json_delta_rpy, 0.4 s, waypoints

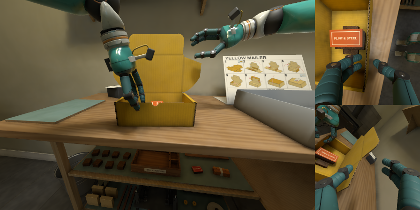R 664 -157 264, 28 92 -27, 68 1 73, 67, tips 0 -43 145, 12 42 147, -12 42 147. L 499 58 84, 14 -24 -96, -99 0 -15, 25, tips 0 22 145, 12 -21 147, -12 -21 146. Base. Head 0 17. Camera 196 0 170, 96 0 -30, 0 -100 0

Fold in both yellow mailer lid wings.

{"right": {"position": {"x": 1.2, "y": 40.3, "z": -8.7}, "rotation": {"roll": 0.0, "pitch": -0.4, "yaw": 0.1}, "grip": 0.54, "thumb": {"thumb_x": 0.0, "thumb_y": -0.3, "thumb_z": 0.8}, "index": {"index_x": 0.0, "index_y": 0.6, "index_z": 0.1}, "middle": {"middle_x": 0.0, "middle_y": 0.7, "middle_z": 0.4}}, "left": {"position": {"x": 0.1, "y": 0.7, "z": -12.5}, "rotation": {"roll": -0.1, "pitch": -0.1, "yaw": 0.0}, "grip": 0.09, "thumb": {"thumb_x": 0.0, "thumb_y": -7.6, "thumb_z": 0.0}, "index": {"index_x": 0.0, "index_y": 7.6, "index_z": 0.1}, "middle": {"middle_x": 0.0, "middle_y": 7.4, "middle_z": 0.0}}, "base": {"forward": 0.1, "left": 0.1, "turn_left": 0.0}}
